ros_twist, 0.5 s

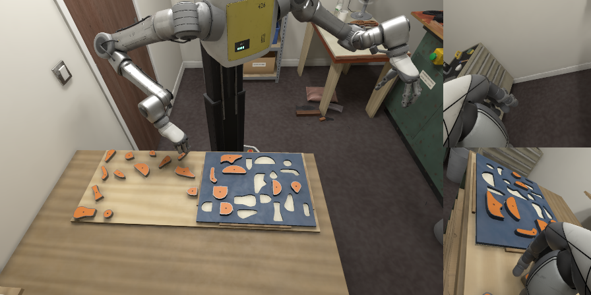R 206 -413 960, 1 1 -100, 93 38 1, 16, tips 15 28 134, 17 73 135, 7 47 80, -10 43 72. L 582 340 1162, 0 0 -100, -100 0 0, 104, tips 9 10 133, 25 -112 135, 6 -113 135, -11 -113 131. Base. Camera 892 -569 1737, -58 30 -75, 51 86 -6

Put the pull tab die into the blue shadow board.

right_twist: {linear: {x: -0.020, y: -0.015, z: -0.014}, angular: {x: 0.01, y: 0.01, z: -0.06}}
right_gripper: {position: 0.016}
right_thumb: {thumb_x: 0.000, thumb_y: 0.000, thumb_z: 0.000}
right_index: {index_x: 0.000, index_y: 0.000, index_z: 0.000}
right_middle: {middle_x: 0.000, middle_y: 0.000, middle_z: 0.000}
right_ring: {ring_x: 0.000, ring_y: 0.000, ring_z: 0.000}
left_twist: {linear: {x: 0.001, y: 0.000, z: 0.000}, angular: {x: 0.00, y: 0.00, z: 0.00}}
left_gripper: {position: 0.104}
left_thumb: {thumb_x: 0.000, thumb_y: 0.000, thumb_z: 0.000}
left_index: {index_x: 0.000, index_y: 0.000, index_z: 0.000}
left_middle: {middle_x: 0.000, middle_y: 0.000, middle_z: 0.000}
left_ring: {ring_x: 0.000, ring_y: 0.000, ring_z: 0.000}
cmd_vel: {linear: {x: 0.000, y: 0.000}, angular: {z: 0.000}}
